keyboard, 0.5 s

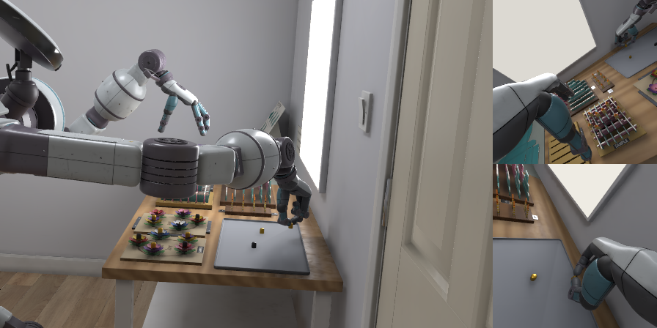R 162 494 1756, 0 100 0, 71 0 70, 0, tips 25 44 133, 27 71 135, 9 55 80. L -199 296 2175, 0 100 0, -100 0 2, 119, tips 21 14 152, 30 -130 154, 6 -130 154. Camera 538, 1 18 98, 100 -7 0

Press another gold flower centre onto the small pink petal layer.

R> a91 r8 w38 middle 0 1 -2
